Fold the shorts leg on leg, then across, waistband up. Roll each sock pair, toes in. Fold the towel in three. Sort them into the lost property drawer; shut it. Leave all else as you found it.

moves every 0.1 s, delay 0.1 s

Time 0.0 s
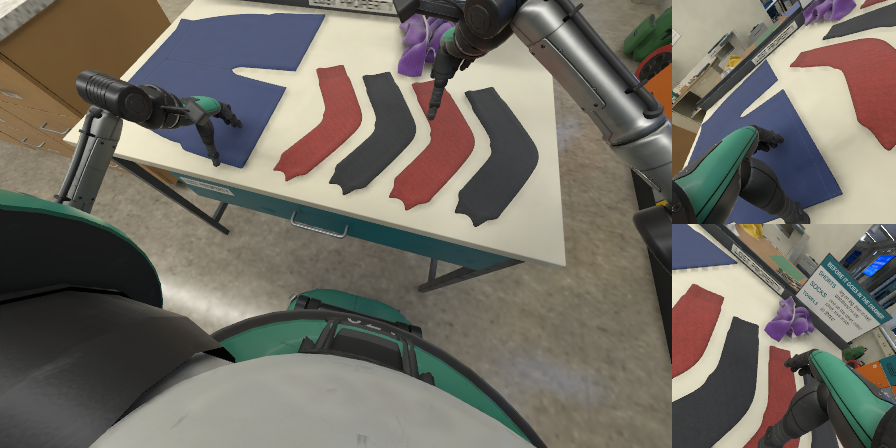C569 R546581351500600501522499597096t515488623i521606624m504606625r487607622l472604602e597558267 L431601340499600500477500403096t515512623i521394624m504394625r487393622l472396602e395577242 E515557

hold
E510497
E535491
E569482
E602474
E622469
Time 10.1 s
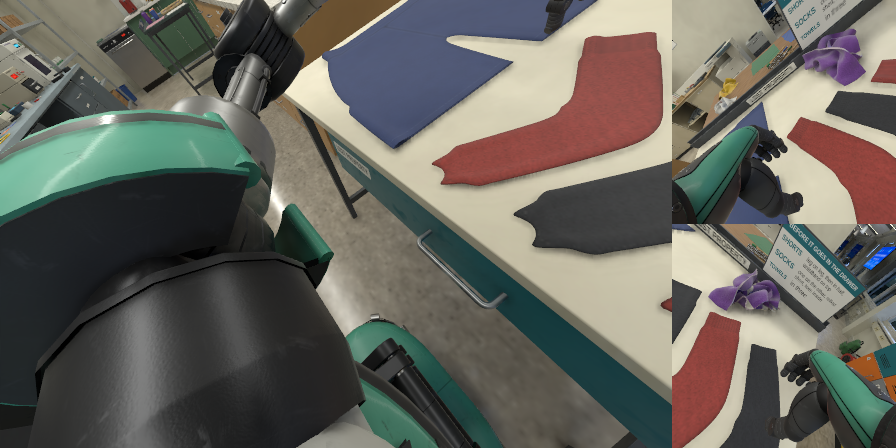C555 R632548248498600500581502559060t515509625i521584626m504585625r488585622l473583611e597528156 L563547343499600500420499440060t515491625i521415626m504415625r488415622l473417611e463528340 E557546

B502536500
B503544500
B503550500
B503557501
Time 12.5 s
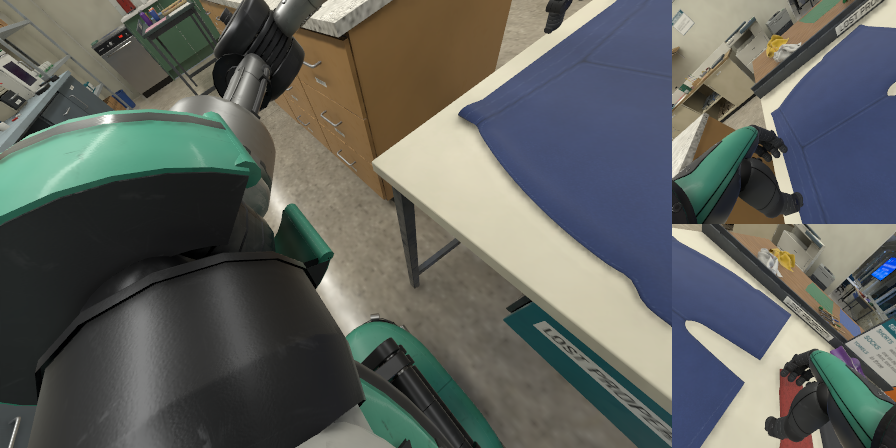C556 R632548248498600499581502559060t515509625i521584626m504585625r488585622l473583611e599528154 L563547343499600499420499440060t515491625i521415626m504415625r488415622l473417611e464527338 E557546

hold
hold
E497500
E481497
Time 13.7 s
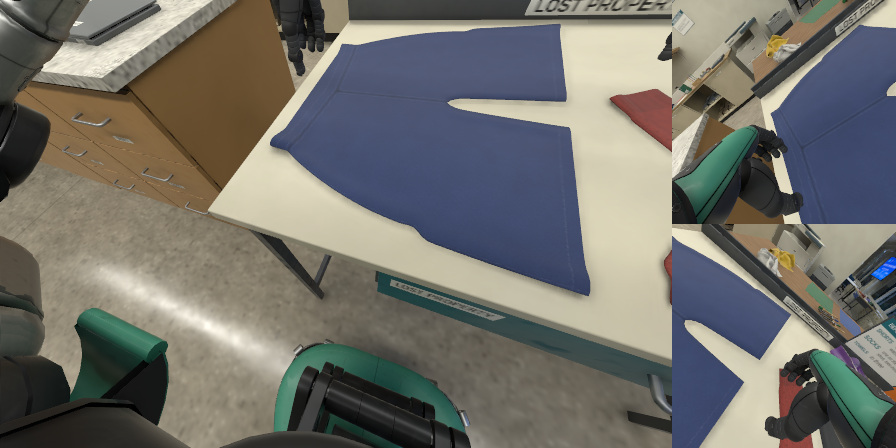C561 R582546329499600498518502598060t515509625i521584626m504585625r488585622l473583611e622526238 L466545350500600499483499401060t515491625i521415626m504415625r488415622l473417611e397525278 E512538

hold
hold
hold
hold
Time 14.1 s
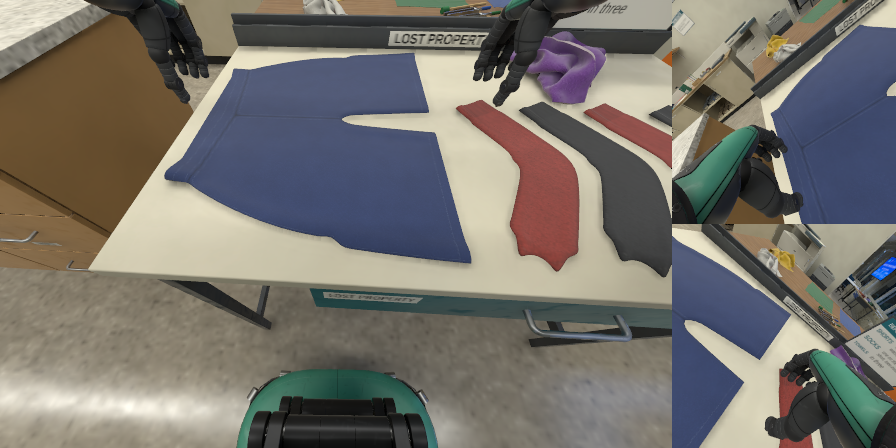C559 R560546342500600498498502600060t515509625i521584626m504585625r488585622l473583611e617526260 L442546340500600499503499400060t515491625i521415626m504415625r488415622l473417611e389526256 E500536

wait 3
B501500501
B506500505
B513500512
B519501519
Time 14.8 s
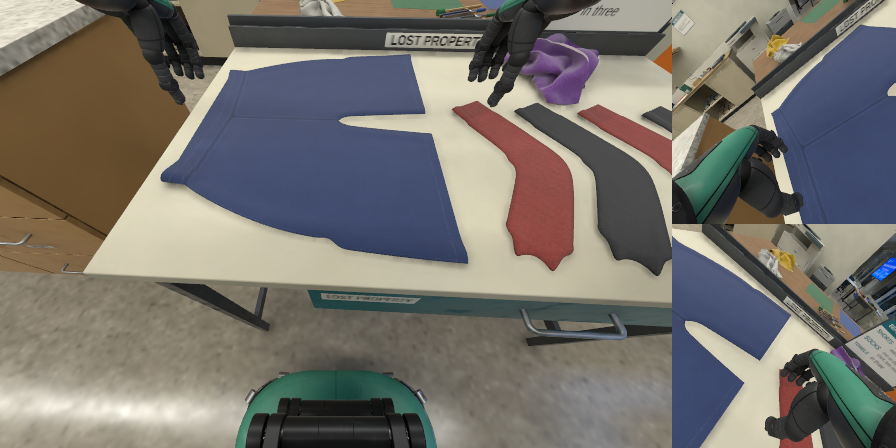C559 R559546342500600499497501600060t515509625i521584626m504585625r488585622l473583611e617526263 L442545340500600499503499400060t515491625i521415626m504415625r488415622l473417611e388526256 E500535

B525501524
B529501528
B532500531
B533501533
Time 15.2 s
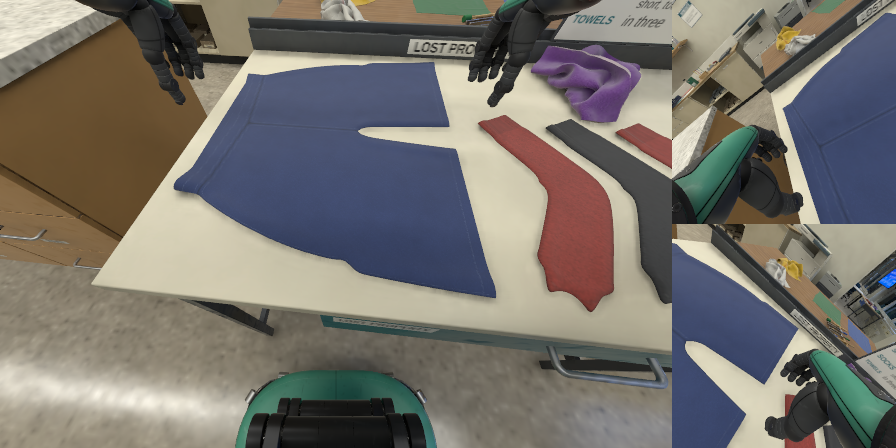C559 R559546342500600498497502600060t515509625i521584626m504585625r488585622l473583611e616526263 L442546339500600499503499400060t515491625i521415626m504415625r488415622l473417611e388526256 E500535

B533501532
B530501529
B526500525
B521500520
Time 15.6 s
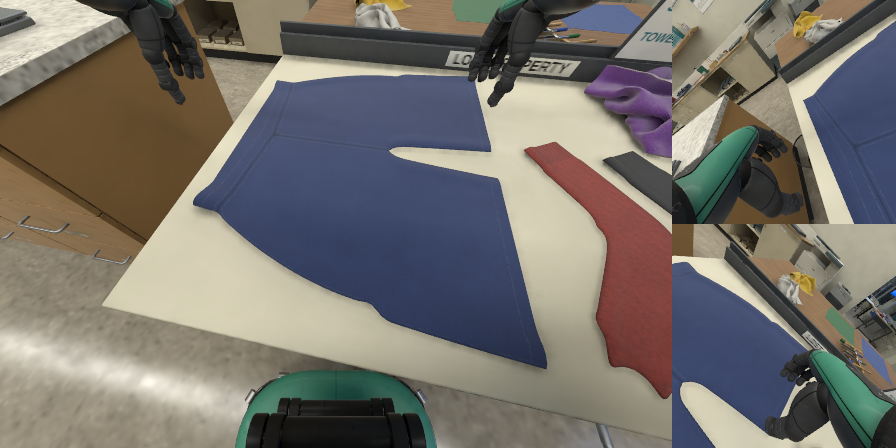C559 R559546342500600498497502600060t515509625i521584626m504585625r488585622l473583611e617526262 L442546339500600499503499400060t515491625i521415626m504415625r488415622l473417611e388526255 E500535

B514500514
B507501507
hold
hold
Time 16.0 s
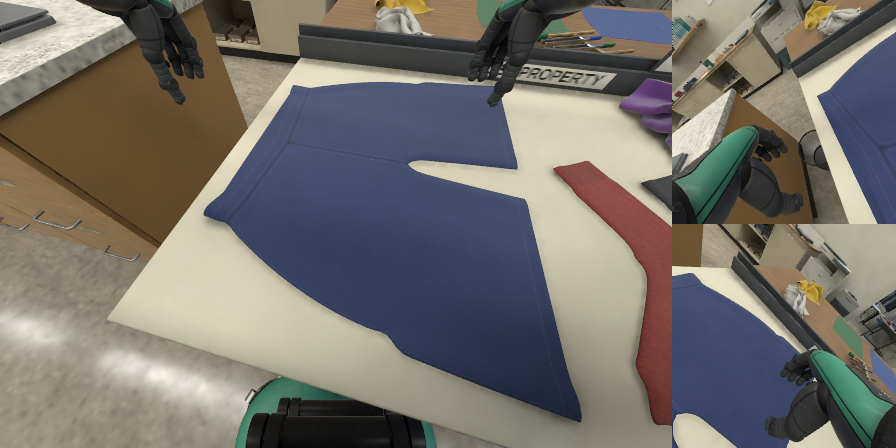C559 R559546342500600498497502600060t515509625i521584626m504585625r488585622l473583611e617526260 L442546339500600499503499400060t515491625i521415626m504415625r488415622l473417611e389526255 E500535

hold
hold
hold
hold
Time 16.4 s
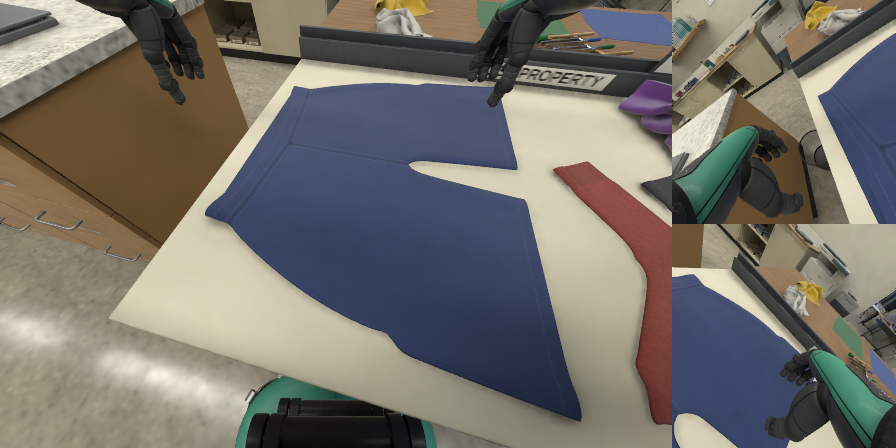C559 R559546342500600498497502600060t515509625i521584626m504585625r488585622l473583611e617526260 L442546339500600499503499400060t515491625i521415626m504415625r488415622l473417611e389526255 E500535

hold
R503501504t500504500i500497500m500495500r500496500l499503498 L504501503t500496500i500503500m500505500r500504500l499497498
R506502509500501500500i500496500r500495500l499503498 L508502508500501500500i500504500r500505500l499497498
R510505514500502500500t500504500i500496500l499503498 L514505514500502500500t500496500i500504500l499497498
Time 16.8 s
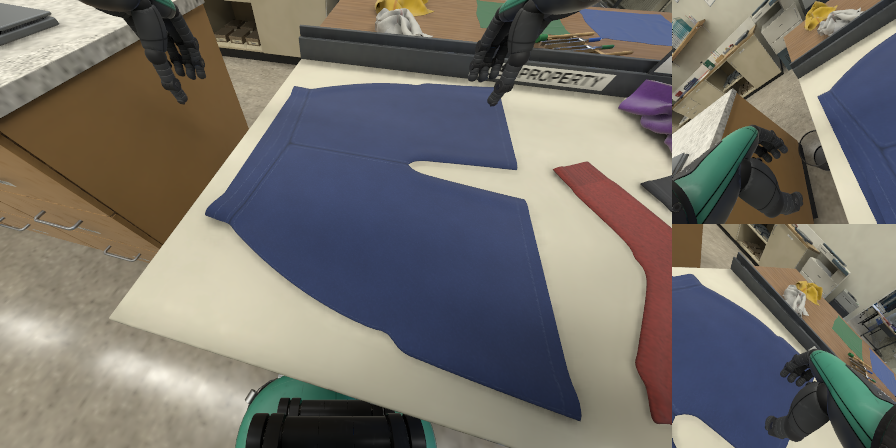C559 R561547344500600498498502600055t515512625i521582626m504581625r488582622l473583611e617526261 L443546341500600499503499400054t515488625i521418626m504419625r488418622l473417611e390526257 E500535

R513506519500503500500t500504500i500499500l499500498 L518506518500503500500t500497500i500501500r500502500l499500498
R517507524501504500500t501513498i500494499m500496499l499499498 L522507521500504500500t500487498i500506499m500504499l499501498
R518507527501504500500t500502500i500498500m500499500l499503498 L524507524501504500500t500498500i500502500m500501500l499497498
R519508528501504500500t500497500i500501500l500500499 L526508526501504500500t500503500i500499500m500499500l500500499
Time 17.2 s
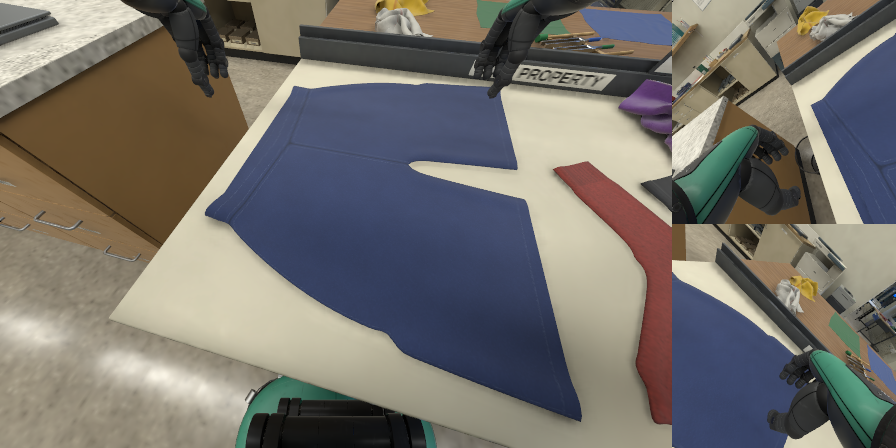C559 R567549353499600498503502600042t516521624i521577625m504578625r488580622l472583609e615527264 L452549350500600499498499400042t515480624i521423625m504422625r488420622l472417609e397527265 E500535

R519508528501503499500i500502500m500502500l500499500 L526509526501504500500i500498500l500501500
R520508528501504499500m500501500 L526509526501504500500m500499500
R519508528501504500500 L526508526501504500500
R520508528501504500500 L526507526501504500500e528498517
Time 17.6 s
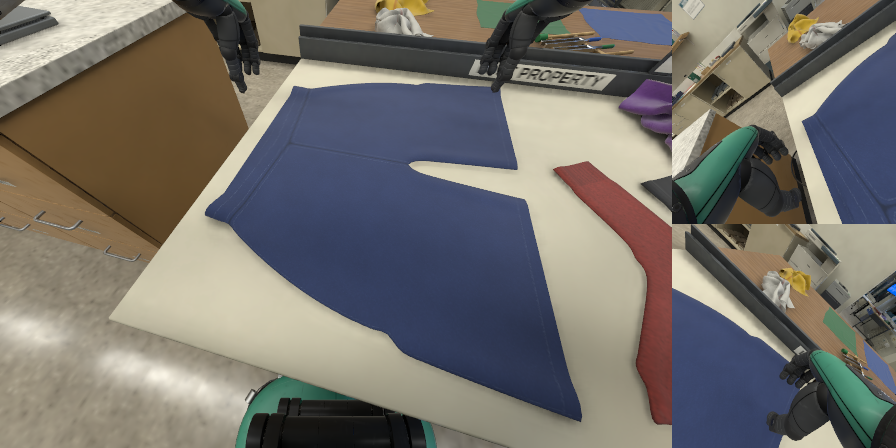C559 R574553365500600499508501600049t515515624i521579625m504579625r488580622l472582609e610528268 L462553361500600499492499400050t515486624i521421625m504420625r488420622l472418609e408528274 E500535

R520508528501504500500 L526508525501504500500e529497516
R519508528501504499500 L526507525501504500500
R518508527501504499500 L526508525501504500500
R517507526501504500500 L523507524501503500500
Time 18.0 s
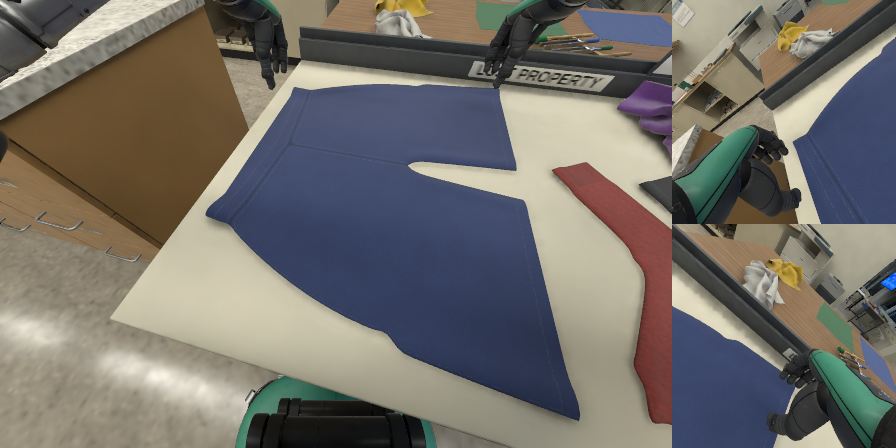C559 R582557377500600499513501599050t515515624i521579625m504579625r488580622l472582609e603529274 L473557372500600499486499401050t515486624i521421625m504420625r488420622l472418609e421527281 E500535

R516506522501503500500 L520506520501503500500
R512504517501502499500 L515504515
R508501511501502499500 L511502510501501499500
R503500506 L506501506
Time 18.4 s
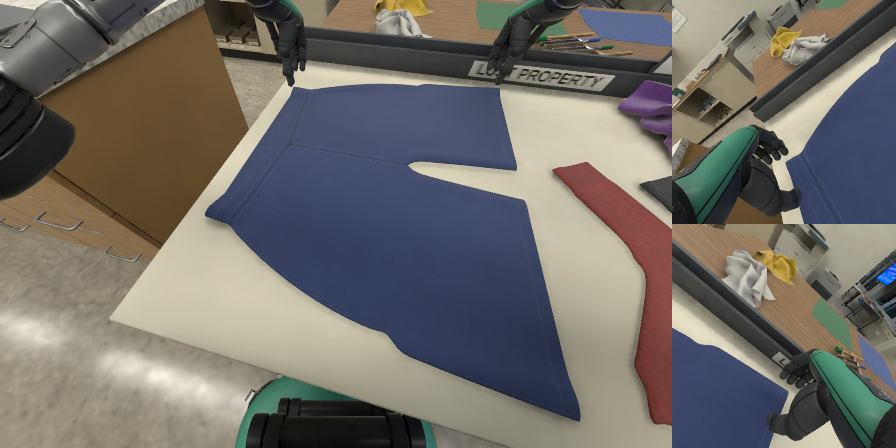C559 R587559385500600499517501599050t515515624i521579625m504579625r488580622l472582609e596528279 L479559379500600499483499401050t515486624i521421625m504420625r488420622l472418609e431527284 E500535

R501499502
L499500500501500500500
L499499499
hold
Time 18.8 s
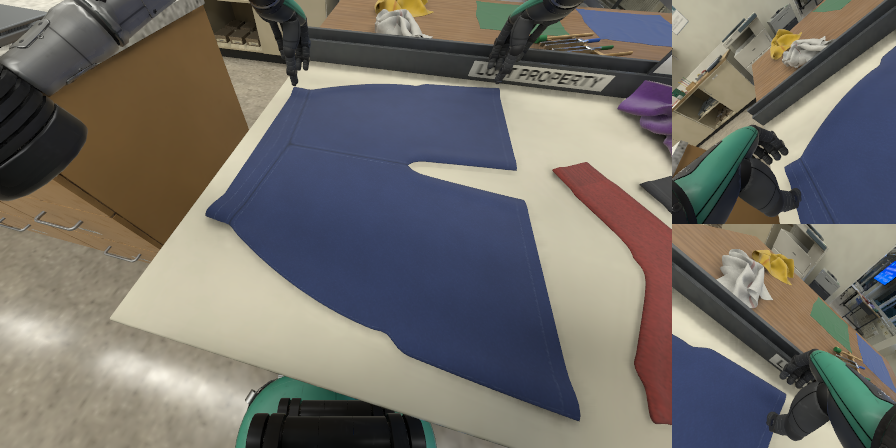C559 R587559386500600500517500598050t515515624i521579625m504579625r488580622l472582609e596528279 L480559380500600500483500401050t515486624i521421625m504420625r488420622l472418609e432527284 E500535

hold
hold
L500499500
hold
L500498500
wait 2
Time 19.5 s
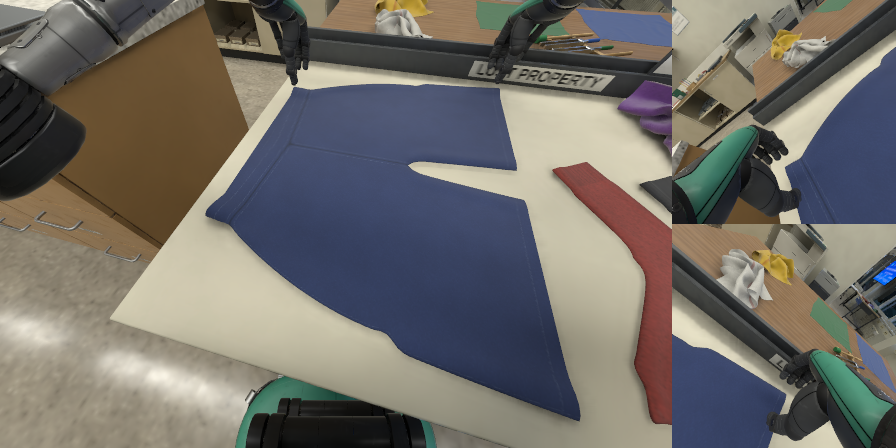C559 R587559386500600500517500598050t515515624i521579625m504579625r488580622l472582609e596528279 L480559380500600500483500401050t515486624i521421625m504420625r488420622l472418609e432527284 E500535

hold
R500501499 L500502500
R500504499 L500504500
R500507499 L500507499
R500508499 L500508499
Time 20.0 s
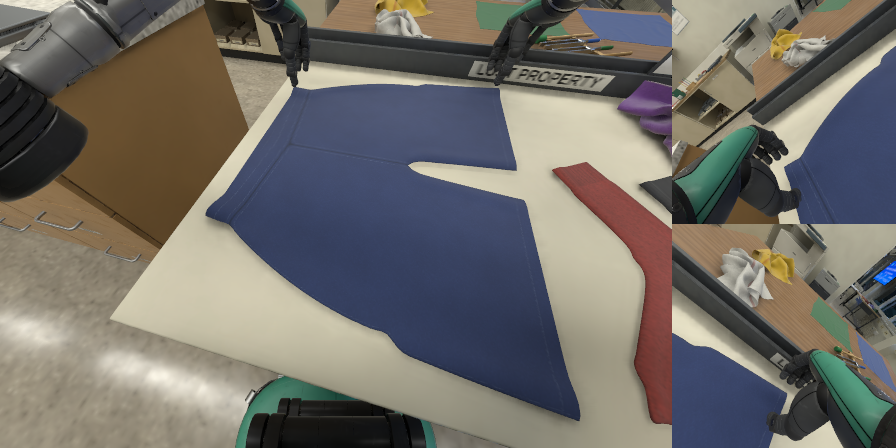C559 R587561386500600500517500598050t515515624i521579625m504579625r488580622l472582609e596529279 L480560380500600500483500401050t515486624i521421625m504420625r488420622l472418609e432528284 E500535

R500510499501500500500 L500511500
R500512499e506502497 L500512500
R500512499e504502498 L500512499
R500509500 L500510499
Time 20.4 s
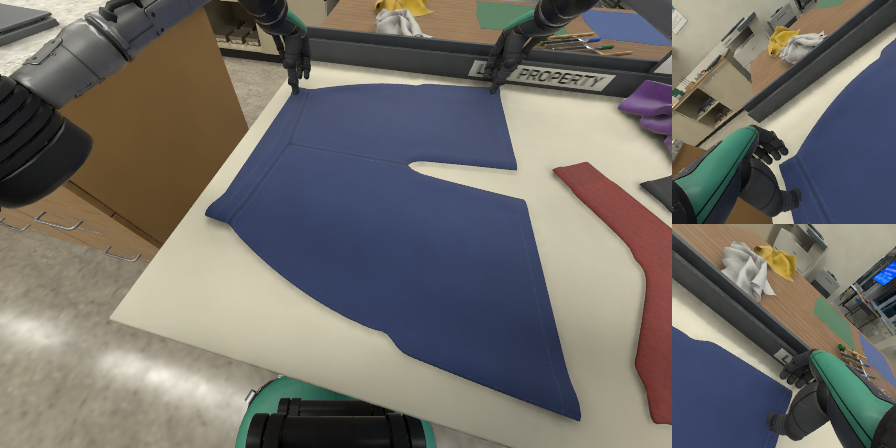C559 R587565385500600500517500598050t515515624i521579625m504579625r488580622l472582609e598530278 L480564380500600500483500401050t515486624i521421625m504420625r488420622l472418609e431530284 E500535

R501506499 L500506500500501500500
R501504499 L500505500
hold
hold
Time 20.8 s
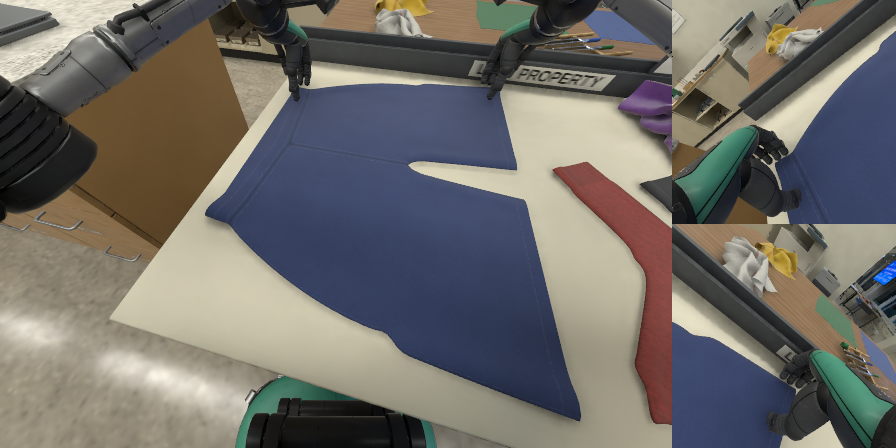C559 R587567385500600500518500598050t515515624i521579625m504579625r488580622l472582609e598531278 L480568380500600500482500402050t515486624i521421625m504420625r488420622l472418609e431532284 E500535

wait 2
R500500499
R500501500 L500500499
R500502500 L500502499
R499502500 L500503500
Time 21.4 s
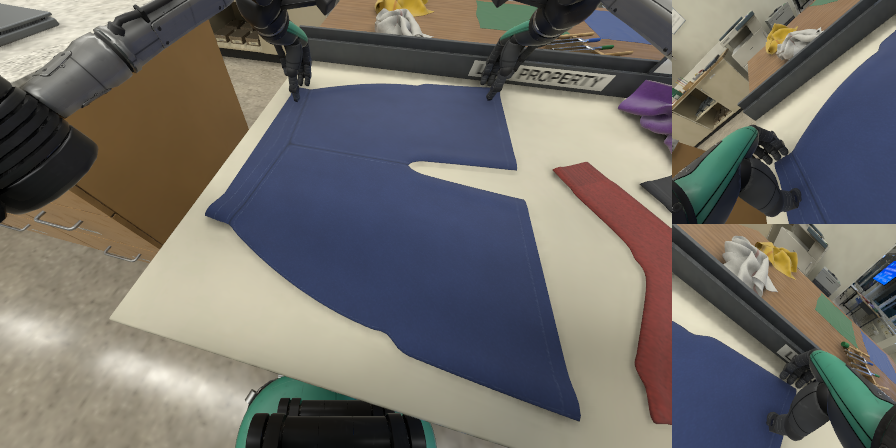C559 R587568385500600500517500598050t515515624i521579625m504579625r488580622l472582609e598531278 L480568380500600500482500402050t515486624i521421625m504420625r488420622l472418609e431532284 E500535

R500503499 L500503500
R501503499 L500503500
R500503499 L500503499
R499503500 L500503499
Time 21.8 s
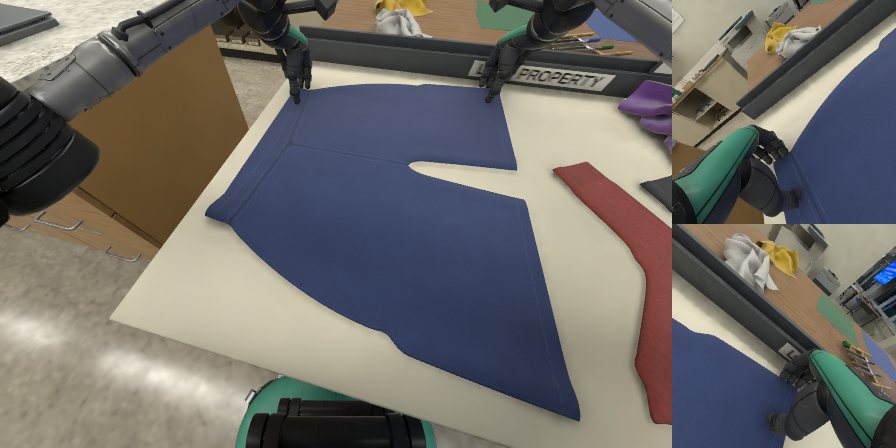C559 R587569385500600501517499598050t515515624i521579625m504579625r488580622l472582609e598532278 L480569380500600500482500402050t515486624i521421625m504420625r488420622l472418609e431532284 E500535

R500503500 L500503500
R500504500t500499500 L500503500
L500504500
hold
hold
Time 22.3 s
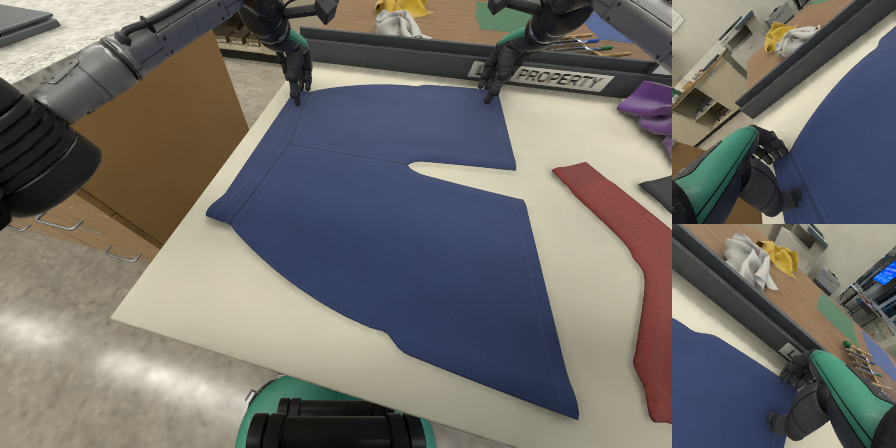C559 R587570386500600501517499598049t515515624i521579625m504579625r488580622l472582609e598532278 L480570380500600500482500402049t515485624i521421625m504420625r488420622l472418609e431533284 E500535

hold
Rt500499501
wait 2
Rt500498500
Rt500501500i500498500m500498500r500498500l500498500 Lt500499500i500502500m500502500r500502500l500502500
Rt500504500i500495500m500495500r500495500l500495500 Lt500495500i500505500m500505500r500505500l500505500
Rr500495500l500495500 Lr500505500l500505500
Rt500505500i500495500m500495500r500495500l500495500 Li500505500m500505500r500505500l500505500
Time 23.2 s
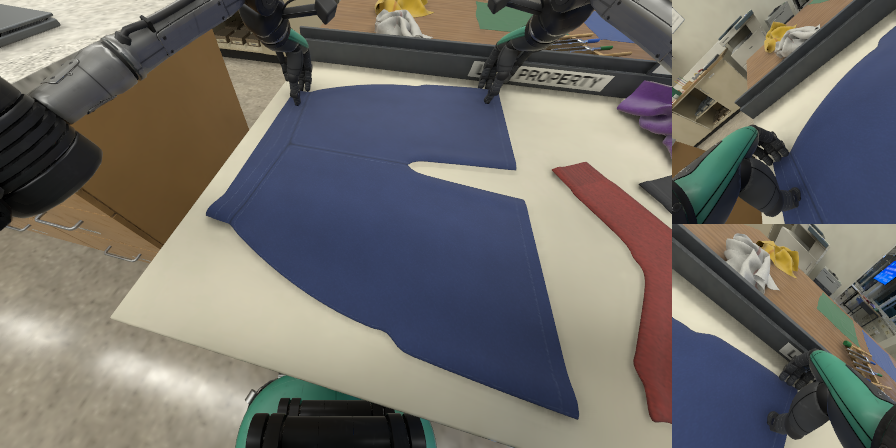C559 R587569385500600500517500598045t515516625i521576625m504576625r488577622l472578609e598532278 L480570380500600500482500402045t515484624i521424625m504423625r488423622l472422609e431533284 E500535

Ri500495500m500495500r500495500l500495500 Lt500496500i500505500m500505500r500505500l500505500
Rt500505500i500495500m500495500r500495500l500495500 Lt500496500i500505500m500505500r500505500l500505500
Rt501506500i500495500m500495500r500495500l500495500 Lt500495500i500505500m500505500r500505500l500505500
Ri500495500m500495500r500495500l500495500 Li500505500m500505500r500505500l500505500
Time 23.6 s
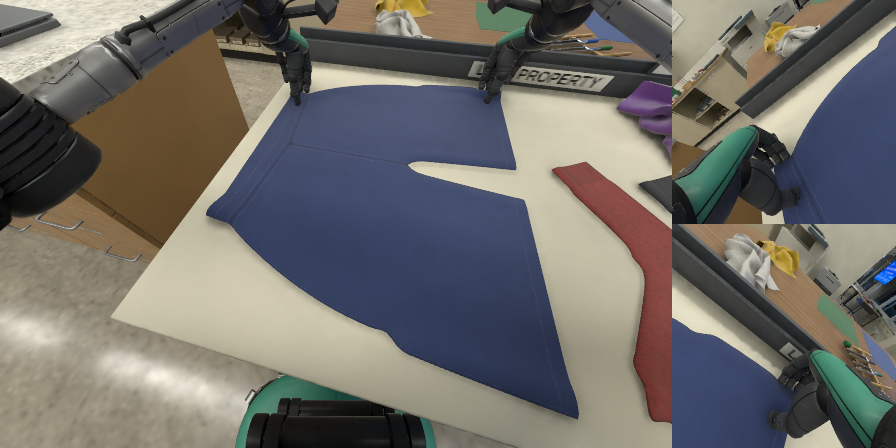C559 R587569385500600500517500598037t515518625i521569625m504569625r488570622l472571609e598532278 L480570380500600500482500402038t515483624i521430625m504430625r488430622l472429609e431533285 E500535

Rt500507499i500495500m500495500r500495500l500495500 Lt500494500i500505500m500505500r500505500l500505500
Rt500507499i500495500m500495500r500495500l500495500 Li500505500m500505500r500505500l500505500
Rt500507500i500495500m500495500r500495500l500495500 Lt500494500i500506500m500505500r500505500l500505500
Rt500506500i500495500m500495500r500495500l500495500 Lt500493500i500506500m500505500r500505500l500505500
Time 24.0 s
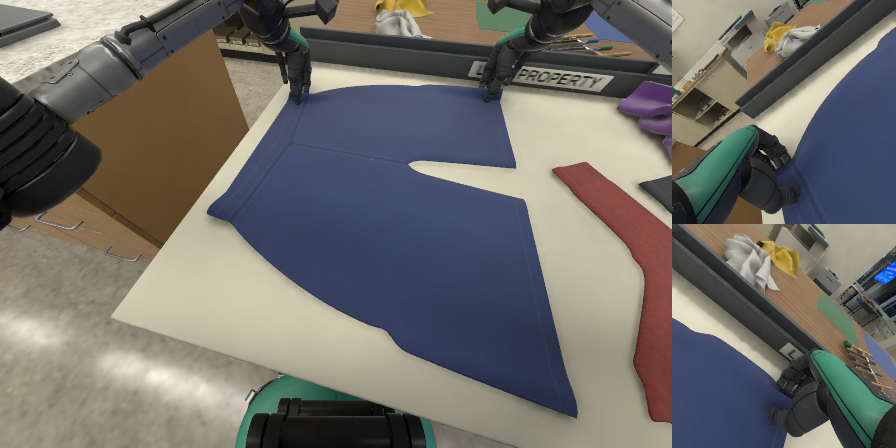C559 R587569385500600500517500598026t515522625i521563626m504563625r488563622l472565609e598532278 L480570380500600500482500402029t515480625i521436626m504436625r488437622l472435609e431533285 E500535

Rt500506500i500495500m500495500r500495500l500495500 Lt500493500i500506500m500505500r500505500l500505500
Rt500508500i500494500m500495500r500495500l500495500 Lt500492500i500506500m500505500r500505500l500505500
Rt500508500i500494500m500495500r500494500l500495500 Lt500492499i500507499m500505500r500505500l500505500
R501505501t499508500i500494500m500495500r500494500l501495500 Lt500491499i500507499m500505500r500505500l500505500
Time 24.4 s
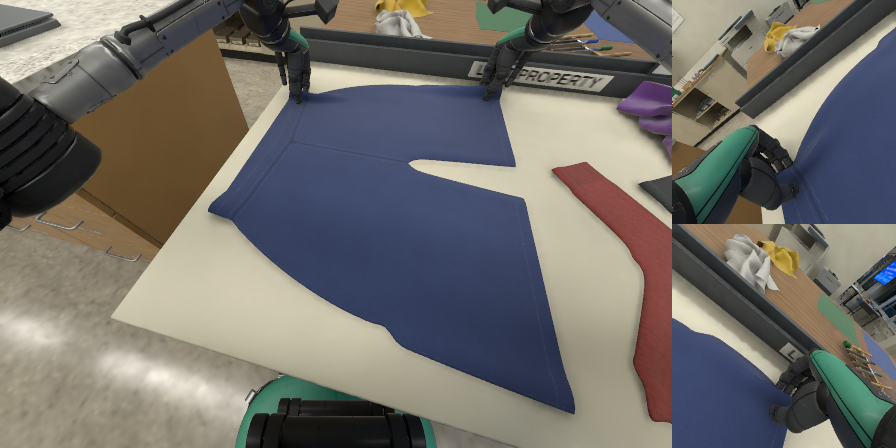C559 R587569385500600500517500598015t516527625i521556626m504557626r488557622l472558609e598532278 L480570380500600500482500402017t515475625i521443626m504442625r488443622l472442609e431533285 E500535

Rt499509499i500493500m500495500r500494500l501495500 Lt500492499i500506499m500505500r500505500l501505500
Rt499505499i500493499m500494500r500494500l500495500 Lt500493500i500505500m500505500r500506500l501505500
Ri500493499m500494500r500494500l500495500 Lt500493500i500505500m500505500r500506500l500505500
R502505501m500494499l500496500 L499505502t500498500i500506499m500505500r500505500l500505500
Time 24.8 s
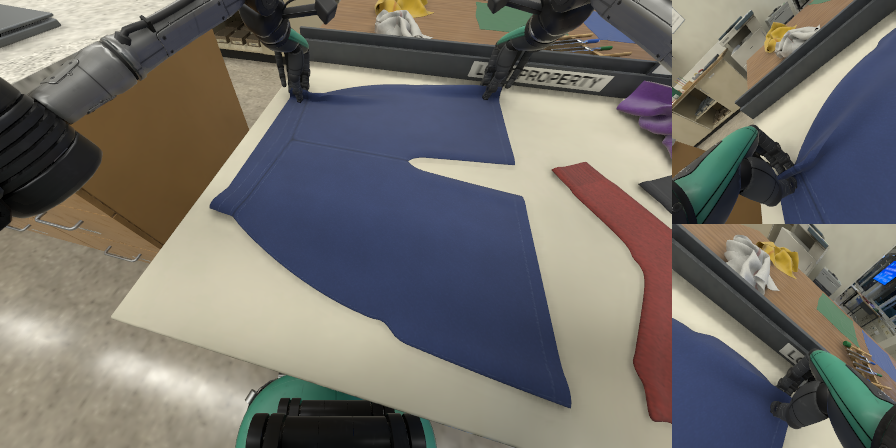C559 R587569386500600501517499598007t516529625i521551626m504552626r488550622l472553609e598532278 L480570380500600500482500402007t515470625i521448626m504447626r488449622l473447609e431533285 E500535

Rt501517496i499493498m500497498 Lm500506499l500503500
Rt502531489i498488495m500495496 L499505501t501483495i499508497m500504498
Rt504542480i498481490m501492494l500499500 Lt503468488i498514494m500507496
Rt504540480i499480490 Lt505456480i497520490m501510494
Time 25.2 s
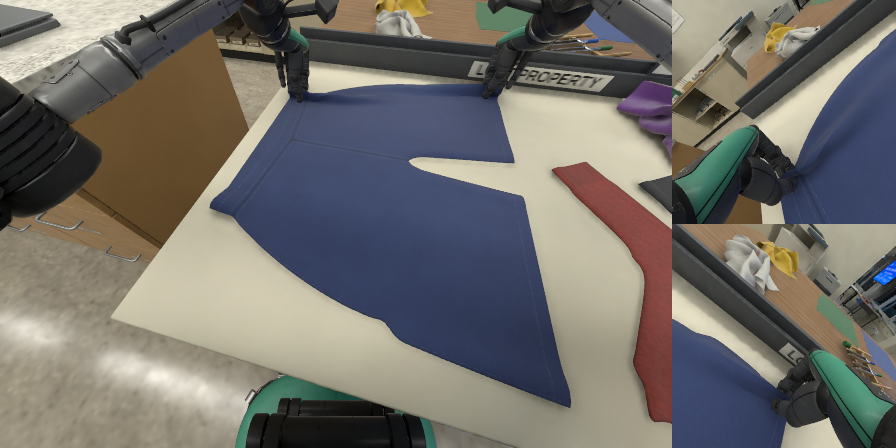C559 R587569386500600501517499598000t516534625i519548625m504548624r488547622l472549609e598532278 L480570380500600500482500402003t515469625i521452625m504451625r487453622l472451609e431533285 E500535

L499504501t505458480
R501505500m500491495
R500505499 L499505500t505458479i497522489m500511494
R500505498t504540480i498479489m500490495 L499505498
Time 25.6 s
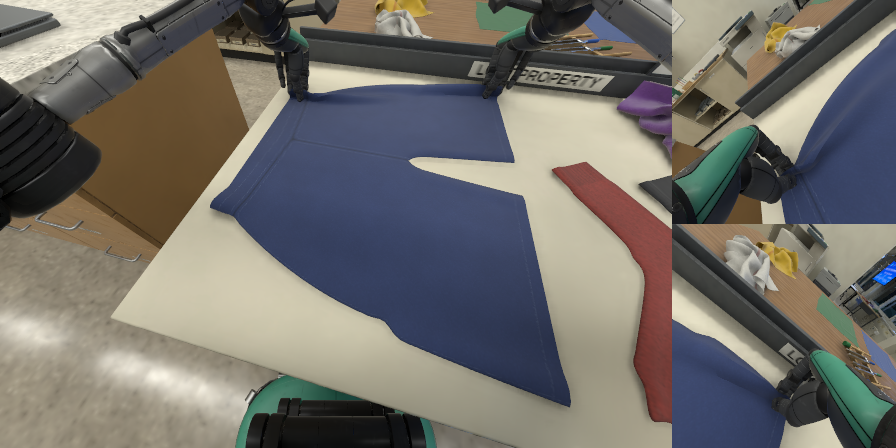C559 R587569385500600501517499598000t516534625i520548625m505549625r488547622l472549609e599532278 L480570380500600500482500402001t515467625i521451625m505451625r487452622l472451609e431533284 E500535

R500505497 L499504497
R500505497 L498505497
R500505497 L498505498
R500505496 L498505497
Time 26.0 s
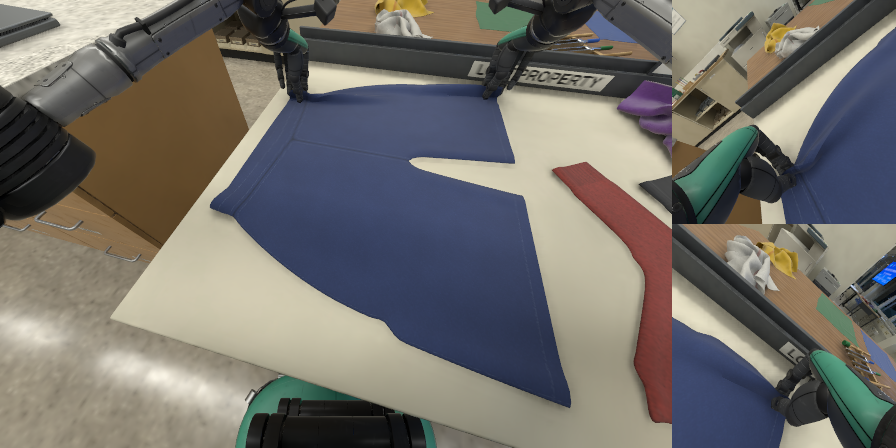C559 R587569384500600501517499598000t517534625i521548625m508549625r488547622l472549609e600532277 L480570378500600500482501402001t516467625i521451625m506451626r487453622l472451609e429533284 E500535

R500505496 L499505497
R500505497 L499505497
R500505497 L498505497
R500505497 L498505497
